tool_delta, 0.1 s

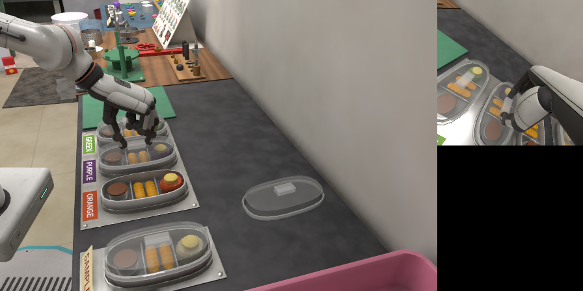R -204 491 797, 0 100 0, 96 0 29, 25, tips 20 34 176, 21 98 177, 9 64 89, -14 61 80, -31 59 73. Base. Camera 563, 1 54 84, 100 -1 0

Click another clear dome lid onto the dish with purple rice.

R500499503500500500484t501505500i501496500m500500500r500500500l501500500 B500500500
